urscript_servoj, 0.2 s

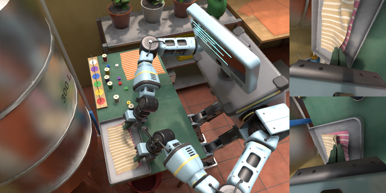R joints 131 13 -103 93 -118 74 -3, 615 -7 34, 56 0 -83, -83 -2 -56, 2. L joints 125 41 -95 112 56 -75 -13, 600 166 36, 57 -1 -82, -82 -2 -57, 2. Torso joints 297. Base. Camera 647 459 983, -15 -54 -82, -96 27 0
servoj([2.2929, 0.2236, -1.8020, 1.6301, -2.0678, 1.2908, -0.0538]) # right
rq_move(250) # right
servoj([2.1781, 0.7115, -1.6577, 1.9475, 0.9693, -1.3130, -0.2213]) # left
rq_move(251) # left
set_torso([0.297])
set_base([0.000, 0.000, 0.0000])

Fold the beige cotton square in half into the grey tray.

servoj([2.2937, 0.2264, -1.8015, 1.6467, -2.0710, 1.2977, -0.0415]) # right
rq_move(226) # right
servoj([2.1784, 0.7113, -1.6592, 1.9510, 0.9724, -1.3208, -0.2223]) # left
rq_move(216) # left
set_base([0.000, 0.000, -0.0001])
